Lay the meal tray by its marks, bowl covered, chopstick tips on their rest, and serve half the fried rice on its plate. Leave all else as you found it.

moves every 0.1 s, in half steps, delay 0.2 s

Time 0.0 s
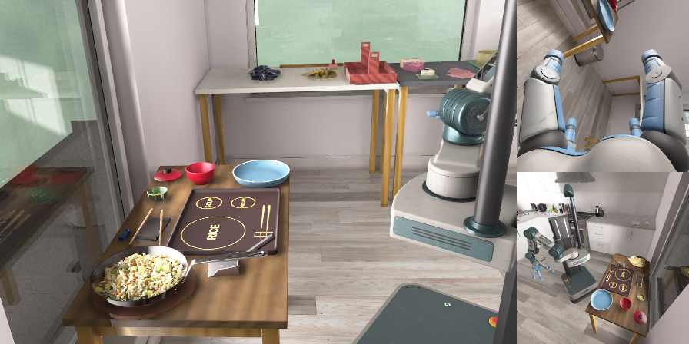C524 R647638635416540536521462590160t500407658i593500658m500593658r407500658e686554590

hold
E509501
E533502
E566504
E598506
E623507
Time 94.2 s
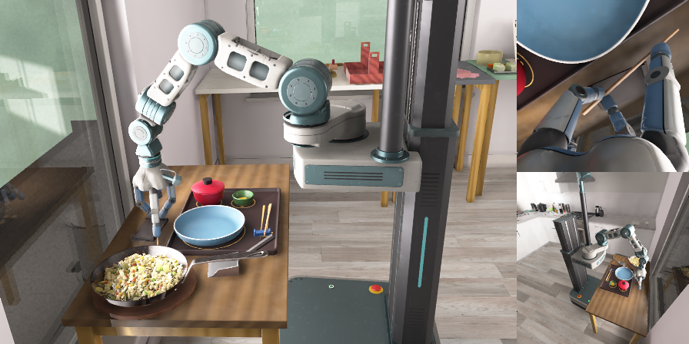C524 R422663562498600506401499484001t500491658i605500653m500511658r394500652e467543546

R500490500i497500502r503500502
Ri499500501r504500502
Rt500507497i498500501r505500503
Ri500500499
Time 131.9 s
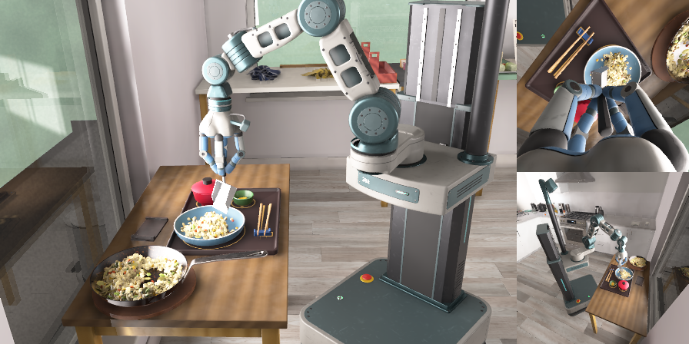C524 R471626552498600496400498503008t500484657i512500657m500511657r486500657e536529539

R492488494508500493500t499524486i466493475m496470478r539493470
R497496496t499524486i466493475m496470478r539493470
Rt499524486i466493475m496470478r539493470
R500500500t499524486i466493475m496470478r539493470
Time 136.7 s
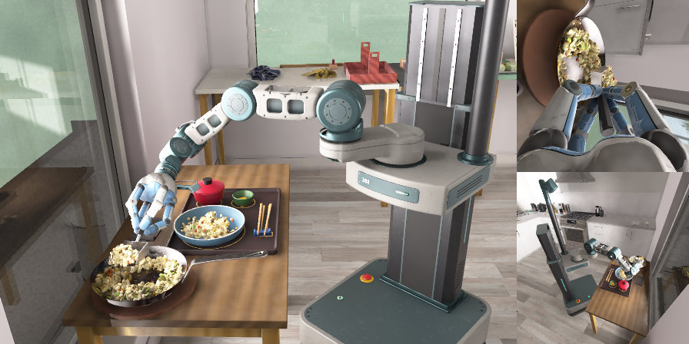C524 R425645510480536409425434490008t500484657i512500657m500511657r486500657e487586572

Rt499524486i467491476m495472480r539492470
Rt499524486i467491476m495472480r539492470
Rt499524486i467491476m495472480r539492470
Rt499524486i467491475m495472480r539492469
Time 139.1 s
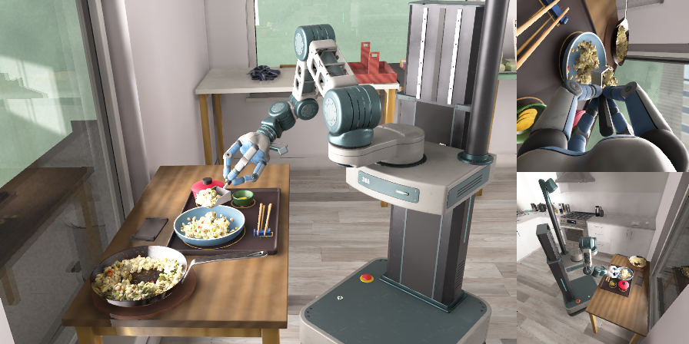C524 R477641572441549436424439523008t500484657i512500657m500511657r486500657e538554597

R496474500528502472500t498524486i467491475m494472480r539491469
R484476487527500471500t498524486i467491475m494472480r539491469
R478480482527500471500t498524486i467491475m494472480r539491469
R475482478528500472500t498524486i467491475m494472480r539491469
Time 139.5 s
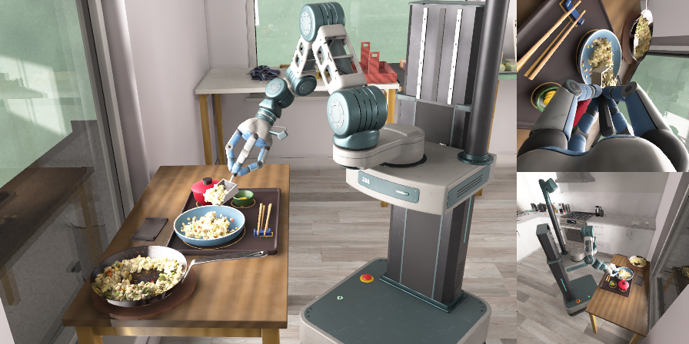C524 R479636575450571450414451516008t500484657i512500657m500511657r486500657e541539581

R475482475528500472500t498524486i467491475m494472480r539491469
R475482475527500474500t498524486i467491475m494472480r539491469
R474480477527500474500t498524486i467491475m494473480r539491469
R475478475528500472500t498524486i467491476m494473481r539491469
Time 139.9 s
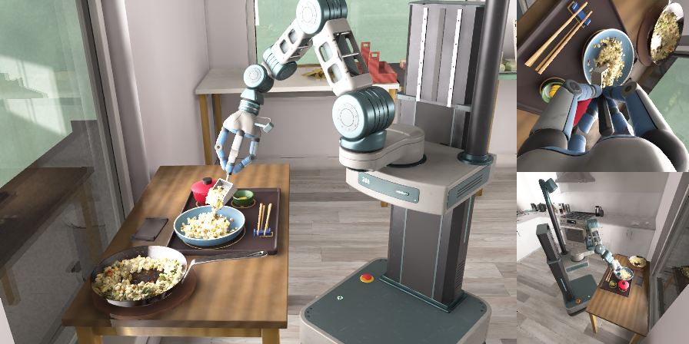C524 R475633571467588466406468507008t500484657i512500657m500511657r486500657e539531563

R473478474528500472500t498524486i468491476m494473481r539491469
R473474474527500471500t498524486i467491476m494473481r539491469
R474470477526500473500t498524486i467490476m494473481r539491469
R477464479525500475500t498524486i467490476m494473481r539491469
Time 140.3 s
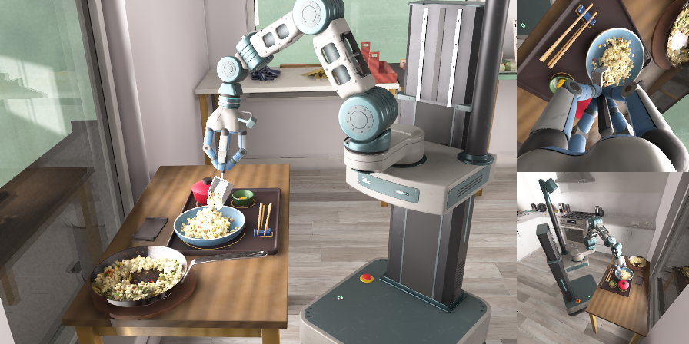C524 R470629567486598485401486503008t500484657i512500657m500511657r486500657e536529550

R481464481523500478500t498524486i468490476m494473481r539491469
R485472485517500484500t498524486i468490476m494473481r539491469
R489480490510500489500t498524486i468490476m494473481r539491469e481514481
R496490495506500494500t498524486i468490476m494473481r539491469
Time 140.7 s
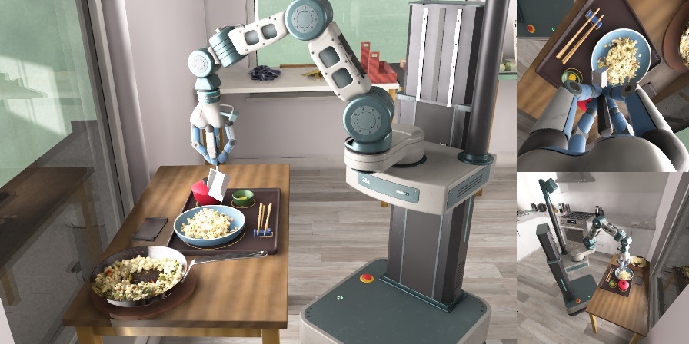C524 R466622563503600501400503502008t500484657i512500657m500511657r486500657e529531543

Rt498524486i468490476m494473481r539491469
Rt498524486i468490476m494473481r539491469
Rt498524486i468490476m494473481r539491469
Rt498524486i468490476m494473481r539491469
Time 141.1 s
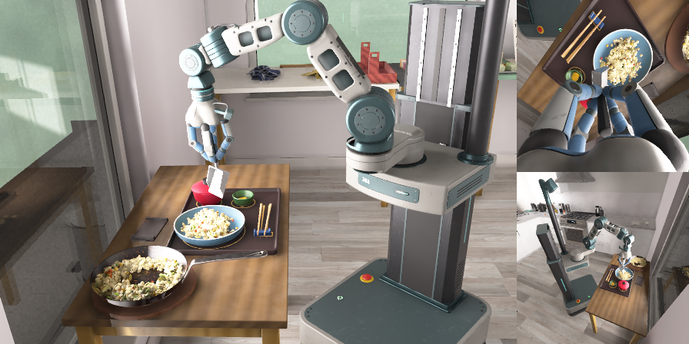C524 R465620562506600505400506502008t500484657i512500657m500511657r486500657e527533540

Rt498524486i468490476m494473481r539491469
Rt498524486i468490476m494473481r539491469
R498500487500504500500t498524486i468490476m494473481r539491469
R494500469500512500500t498524486i468490476m494473481r539491469
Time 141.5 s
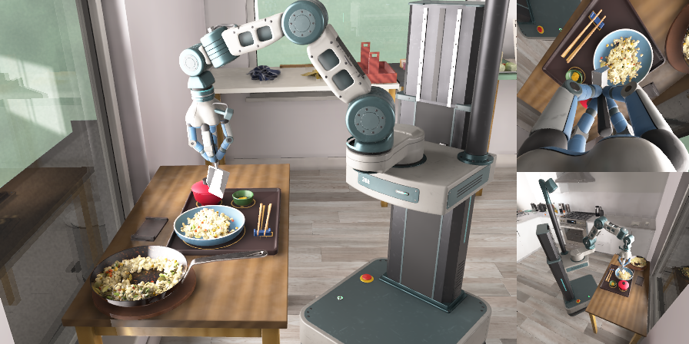C524 R465620562506600505400506502008t500484657i512500657m500511657r486500657e527533540

R490500443499522502500t498524486i468490476m494473481r539491469
R485502422498530504500t498524486i468490476m494473481r539491469
R483502407498536504500t498524486i468490476m494473481r539491469
R483502403498538504500t498524486i468490476m494473481r539491469
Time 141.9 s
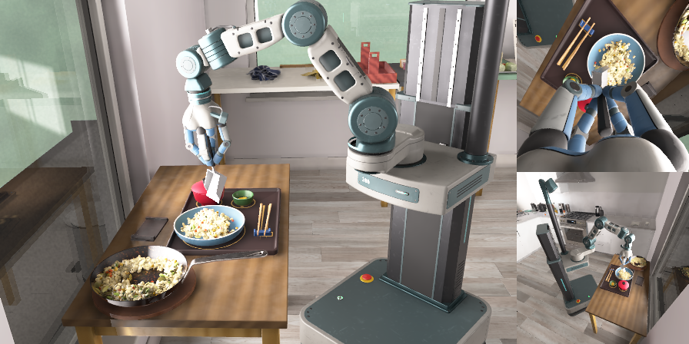C524 R464620554506600504401505514008t500484657i512500657m500511657r486500657e527534538

R483500403498538504500t498524486i468490476m494473481r539491469
R482498402500538504500t498524486i468490476m494473481r539491469
R482500402500538504500t498524486i468490476m494473481r539491469
R481500399498538504500t498524486i468490476m494473481r539491469
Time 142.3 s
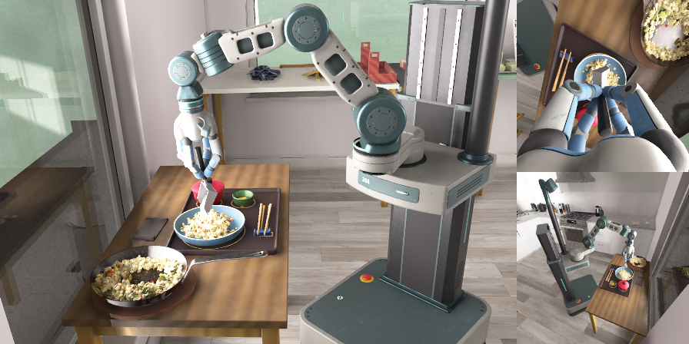C524 R460621534504600502408503540008t500484657i512500657m500511657r486500657e526535530

R483500400498538504500t498524486i468490476m494473481r539491469
R481500399498538504500t498524486i468490476m494473481r539491469
R481500399499538506500t498524486i468490476m494473481r539491469
R480500401499538506500t498524486i468490476m494473481r539491469
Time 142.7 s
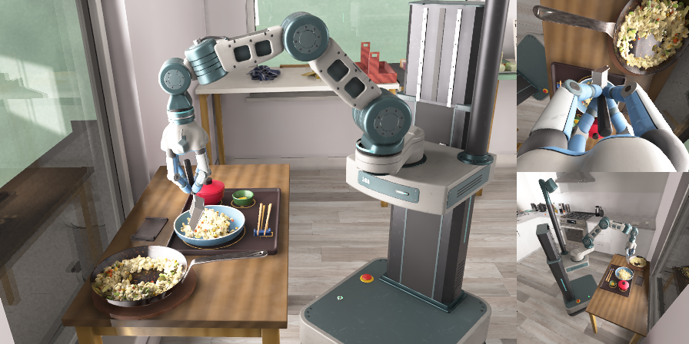C524 R456621513503600501422501563008t500484657i512500657m500511657r486500657e524539522

R481502399498538504500t498524486i468490476m494473481r539491469
R481506399498538504500t498524486i468490476m494473481r539491469
R479510398500538504500t498524486i468490476m494473481r539491469
R479514398500538504500t498524486i468490476m494473481r539491469
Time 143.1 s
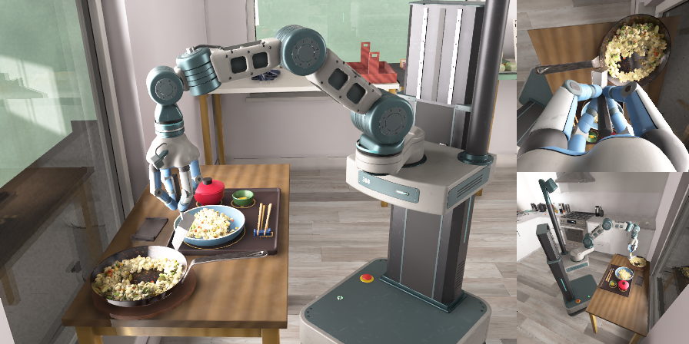C524 R452621491500600500442500582008t500484657i512500657m500511657r486500657e521545513

R479524412500534504500t498524486i468490476m494473481r539491469
R480534440500526504500t498524486i468490476m494473481r539491469
R480542469500514504500t498524486i468490476m494473481r539491469
R478548495500504504500t498524486i468490476m494473481r539491469
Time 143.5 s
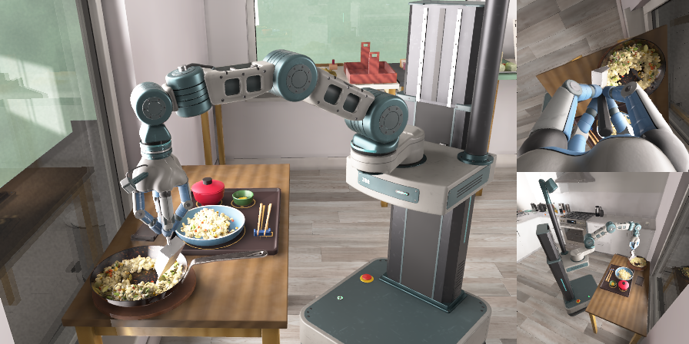C524 R447625472497600501465498594008t500484657i512500657m500511657r486500657e515555503

R478552507502500508500t498524486i468490476m494473481r539491469
R481550510507500513500t498524486i468490476m494473481r539491469
R492544502509500521500t498524486i468490476m494473481r539491469e527504471
R500534500513500527500t498524486i468490476m494473481r539491469
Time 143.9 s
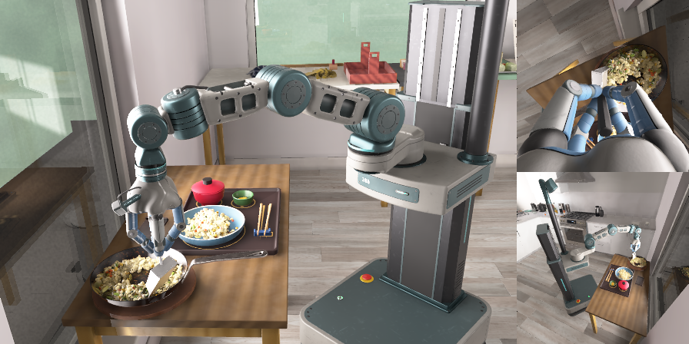C524 R443636471493600503469495595008t500484657i512500657m500511657r486500657e511563500

R509526496516500533500t498524486i468490476m494473481r539491469
R514520496520498535500t498524486i468490476m494473481r539491469
R514522496520498535500t498524486i468490476m494473481r539491469
R514524496520500535500t498524486i468490476m494473481r539491469
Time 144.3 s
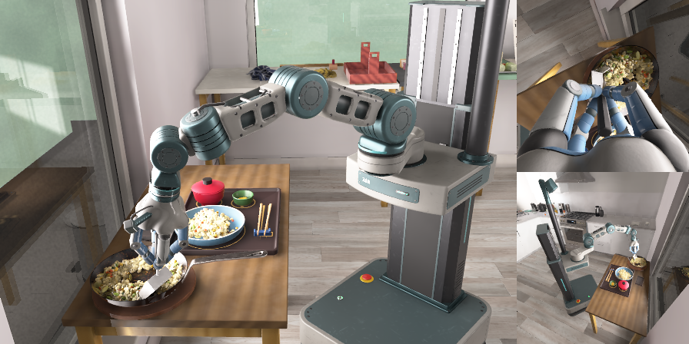C524 R443643470474596512472481594008t500484657i512500657m500511657r486500657e519562494

R510526498519500537500t498524486i468490476m494473481r539491469
R508528498519500537500t498524485i468490476m494473481r539491469
R507530499520500535500t498524485i468490476m494473481r539491469
R505530498518500534500t498524485i468490476m494473481r539491469
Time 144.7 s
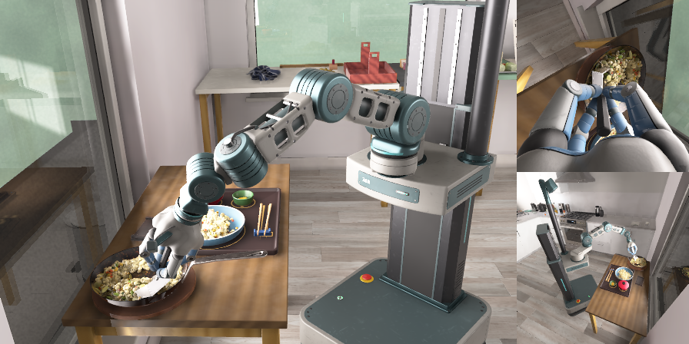C524 R444647470451584524479462590008t500484657i512500657m500511657r486500657e530562486

R496532503516500533500t498524485i468490476m494473481r539491469
R482530509515500531500t498524485i468490476m494473481r539491469
R473522513514500525500t498524485i468490476m494473481r539491469
R473508513511500522500t498524486i468490476m494473481r539491469
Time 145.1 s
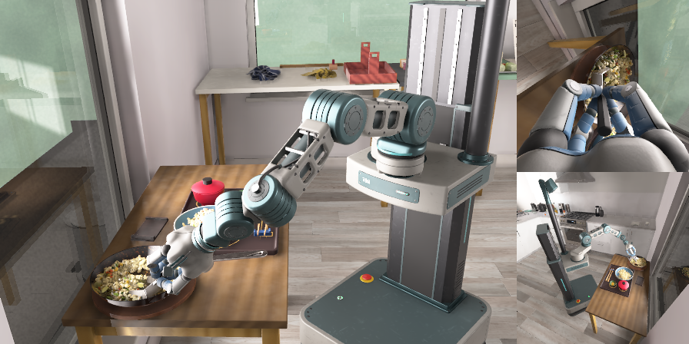C524 R444653470433567533490448585008t500484657i512500657m500511657r486500657e535571478

R484496509512500524500t498524486i468490476m494473481r539491469
R497492501514498530500t498523486i468490476m494473481r539491469
R510482494515498531500t498523486i468490476m494473481r539491469
R515470492514500525500t498523486i468490476m494473481r539491469
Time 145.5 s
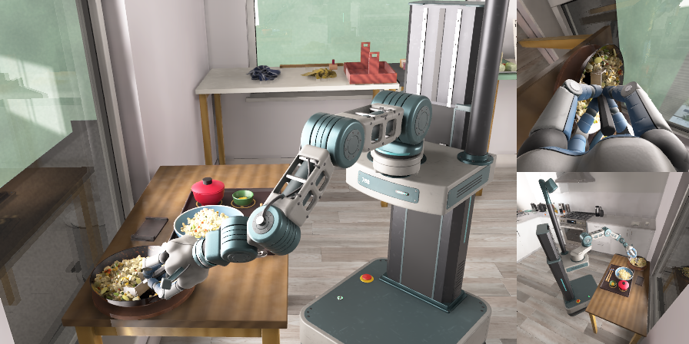C524 R439654473423551539500440580008t500484657i512500657m500511657r486500657e535582475

R517462493509500516500t498524486i468490476m494473481r539491469
R518460491t498524486i468490476m494473481r539491469
R514470496501500503500t498523486i468490476m494473481r539491469
R505484498t498523486i468490476m494473481r539491469
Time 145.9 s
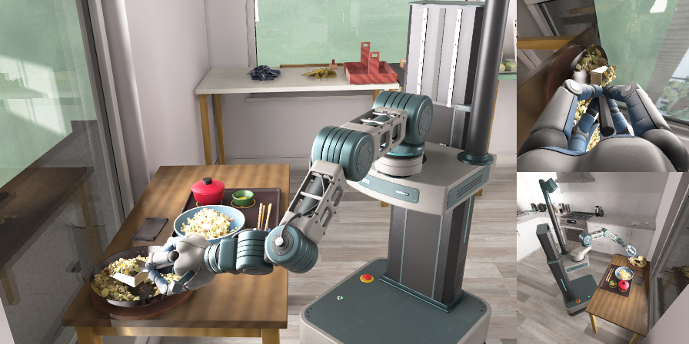C524 R442648471417536541508434575008t500484657i512500657m500511657r486500657e539588471

Rt498523486i468490476m494473481r539491469
Rt498524486i468490476m494473481r539491469
Rt498524486i468490476m494473481r539491469
Rt498523486i468490476m494473481r539491469
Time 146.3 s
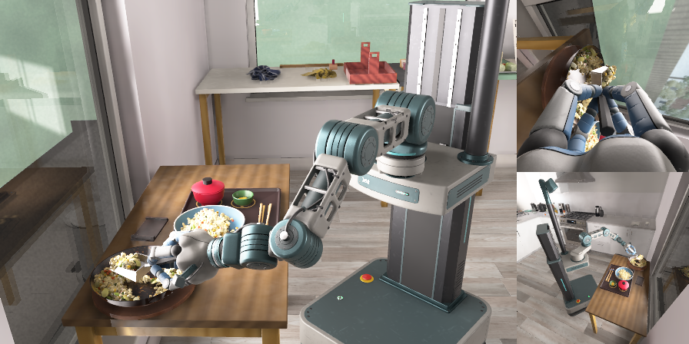C524 R443645471416536542509434575008t500484657i512500657m500511657r486500657e541584471

Rt498523486i468490476m493473481r539491469
Rt498523486i468490476m493473481r539491469
R504498505t498524486i468490476m493473481r539491469
R512492515t498524486i468490476m493473481r539491469
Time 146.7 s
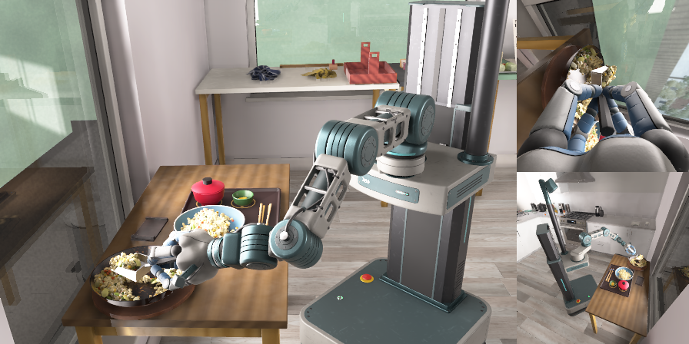C524 R443645471416536542509434575008t500484657i512500657m500511657r486500657e541584471

R524486528t498523486i468490476m493473481r539491469
R535480541499502502500t498523486i468490476m493473481r539491469
R546478554t498523486i468490476m493473481r539491469
R559478568502504501500t498524486i468490476m493473481r539491469
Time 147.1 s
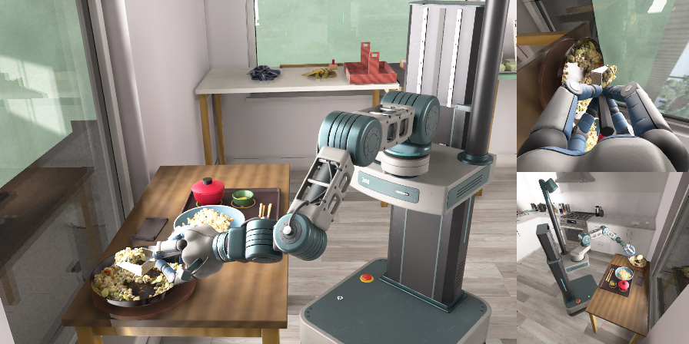C524 R446643475416536541509434575008t500484657i512500657m500511657r486500657e542580471

R565482578t498524486i468490476m493473481r539491469
R568488581500504500500t498523486i468490476m493473481r539491469e538456527
R569494584500504500500t498523486i468490476m493473481r539491469
R571498583500504500500t498523486i468490476m493473481r539491469
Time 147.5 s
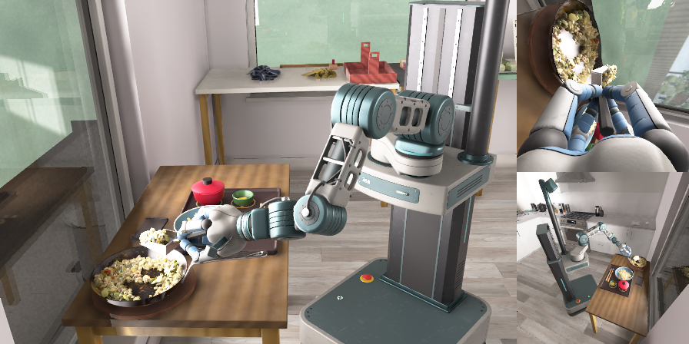C524 R458639489417535543510434575008t500484657i512500657m500511657r486500657e549568475

R569500584502506501500t498524486i468490476m493473481r539491469
R569498584t498524486i468490476m493473481r539491469
R568496581501504498500t498523486i468490476m493473481r539491469
R567494583497504494500t498523486i468490476m493473481r539491469
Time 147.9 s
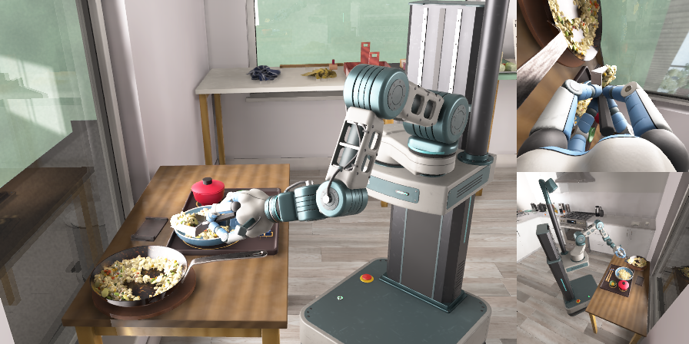C524 R473639507418535545512434574008t500484657i512500657m500511657r486500657e556560481

R562488585493504487500t498523486i468490476m493473481r539491469
R554480583489504478500t498524486i468490476m493473481r539491469
R543476577485504472500t498523486i468490476m493473481r539491469
R529476565483504468500t498523486i468490476m493473481r539491469e534402597
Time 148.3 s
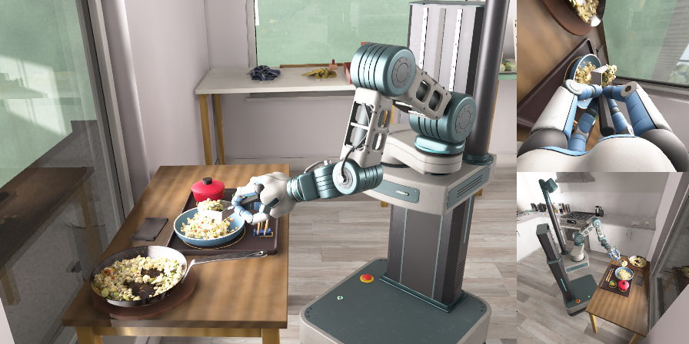C524 R487637524421542545509436577008t500484657i512500657m500511657r486500657e560552489

R514478550481504467500t498523486i468490476m493473481r539491469e544418596
R497480532479502466500t498524486i468490476m493473481r539491469e537438580
R484484521479500466500t498524486i468490476m493473481r539491469e522456561
R474486515479500466500t498523486i468490476m493473481r539491469e505470546
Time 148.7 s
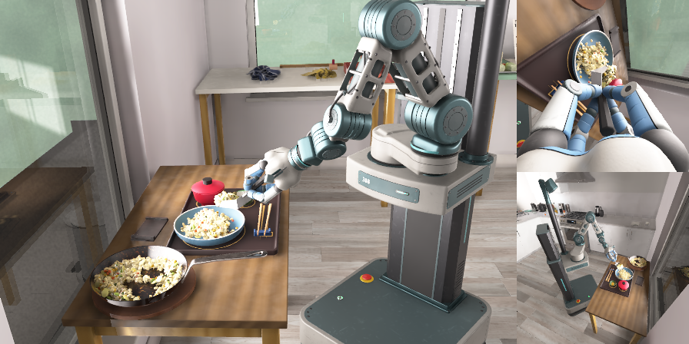C524 R493634536434564540498446584008t500484657i512500657m500511657r486500657e567532508

R472488515481500467500t498523486i468490476m493473481r539491469
R469492515481498467500t498523486i468490476m493473481r539491469
R468494517479498466500t498524486i468490476m493473481r539491469
R467490519478500468500t498524486i468490476m493473481r539491469
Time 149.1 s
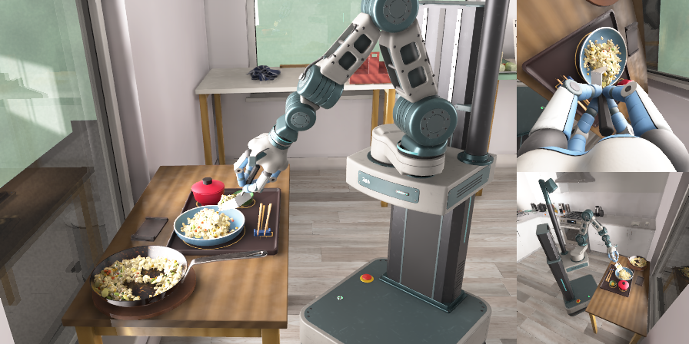C524 R488632539452582530487460591008t500484657i512500657m500511657r486500657e568525518

R466486518478500468500t498524486i468490476m493473481r539491469
R468482517479500466500t498523486i468490476m493473481r539491469
R468478517481500467500t498523486i468490476m493473481r539491469
R468470517481500467500t498524486i468490476m493473481r539491469
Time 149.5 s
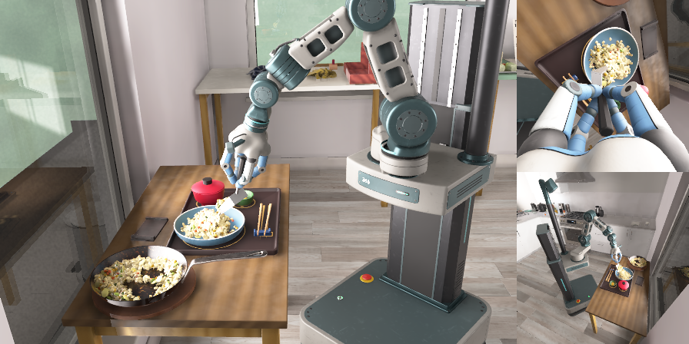C524 R483630543472595516479478595008t500484657i512500657m500511657r486500657e559525524

R470462518480500469500t498524486i468490477m493473482r539491470
R473454517481500472500t498524486i468490476m493473481r539491469
R477456513485500476500t498523486i468490476m493473481r539491469
R484466509490500481500t498524486i468490476m493473481r539491469
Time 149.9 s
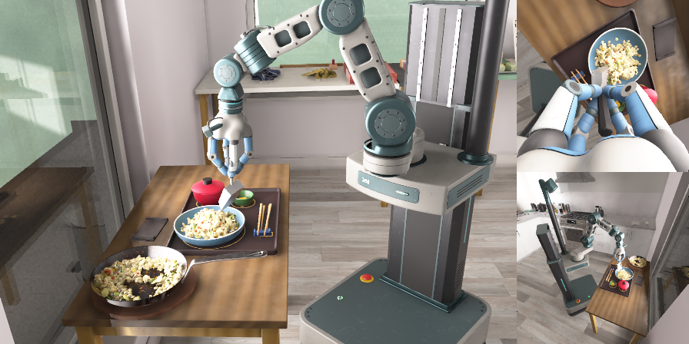C524 R477623546495600503476496597008t500484657i512500657m500511657r486500657e546527530

R488478505493500487500t498524486i468490477m493473482r539491470
R494490503t498524486i468490477m493473482r539491470
Rt498524486i468490477m493473481r539491469
Rt498524486i468490477m493473481r539491469
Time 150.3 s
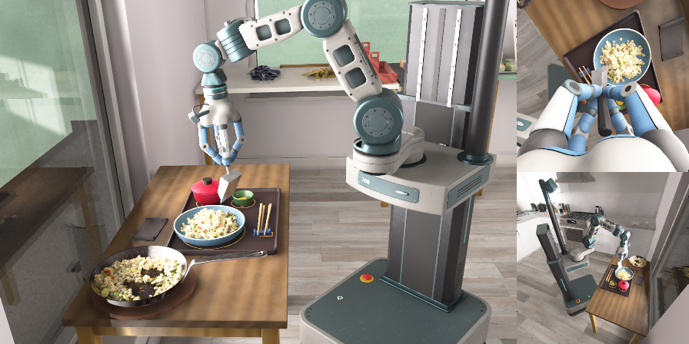C524 R474617548507600496476506597008t500484657i512500657m500511657r486500657e537529535

Rt498524486i468490477m493473481r539491469
Rt498524486i468490477m493473482r539491470
Rt498524485i468490476m493473481r539491469
Rt498524485i468490476m493473481r539491469
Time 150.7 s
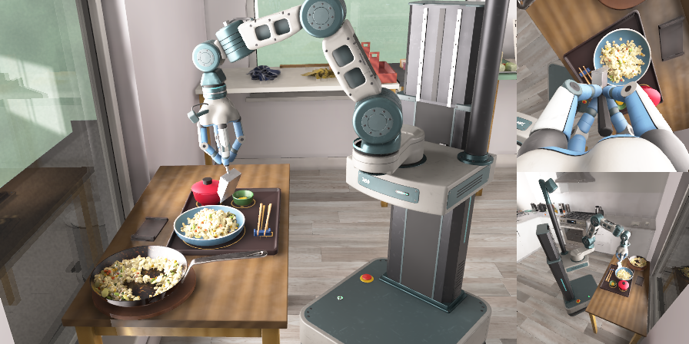C524 R474617548507600496476506597008t500484657i512500657m500511657r486500657e537529536

R496502491500494500500t498524486i468490477m493473481r539491469
R492506477499486502500t498524486i468490477m493473481r539491469
R484510462499476502500t498524486i468490477m493473481r539491469
R478512452501466503500t498524486i468490477m493473481r539491469
R473512447501462503500t498524486i468490477m493473481r539491469
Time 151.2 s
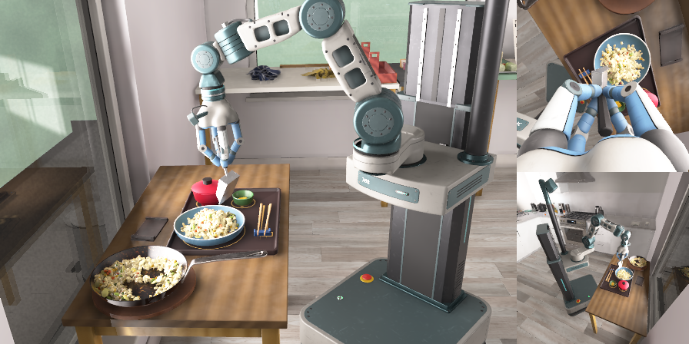C524 R473618545506600496470506595008t500484657i512500657m500511657r486500657e536529535

R473510445500462504500t498524486i469490477m493473481r539491469
R474506446500462504500t498524486i469490477m493473481r539491469
R473502447499462506500t498524486i469490477m493473481r539491469
R473502447500462504500t498524486i468490477m493473481r539491469
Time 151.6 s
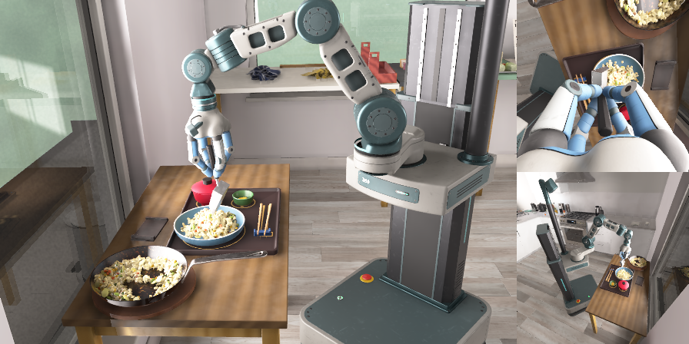C524 R468620534505600498445504584008t500484657i512500657m500511657r486500657e533531531

R473500449500462504500t498524486i468490477m493473481r539491469
R473500449500462504500t498524486i469490477m493473482r539491470
R473500449499464506500t498524486i469490477m493473482r539491470
R473502449500462504500t498524486i469490477m493473481r539491469
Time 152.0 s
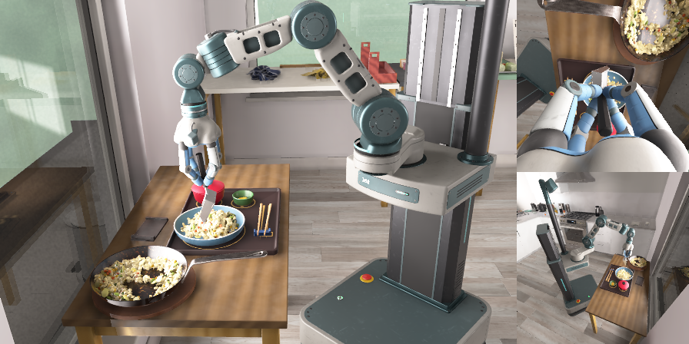C524 R462621523502600499424502565008t500484657i512500657m500511657r486500657e529533527

R471504448498462504500t498524486i469490477m493473481r539491469e482522479
R470510450498462504500t498524486i469490477m493473481r539491469
R472514451497462505500t498524486i469490477m493473481r539491469
R472524458498468504500t498524486i469490477m493473481r539491469
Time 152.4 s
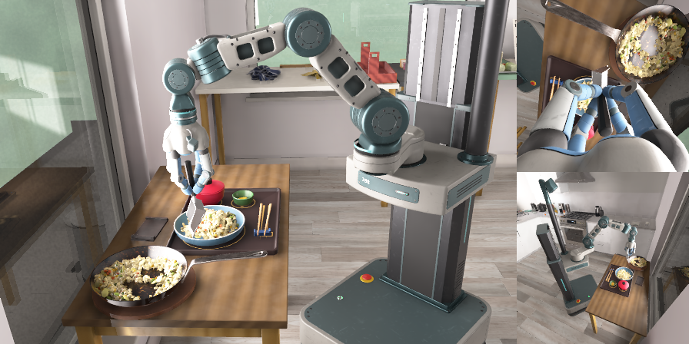C524 R456621512500600499409500542008t500484657i512500657m500511657r486500657e526537523

R475534466498476504500t498524486i469490477m493473481r539491469
R477544474498486504500t498524486i469490477m493473481r539491469
R482550483497496505500t498524486i469490477m493473481r539491469
R484554492495500509500t498524486i469490477m493473481r539491469
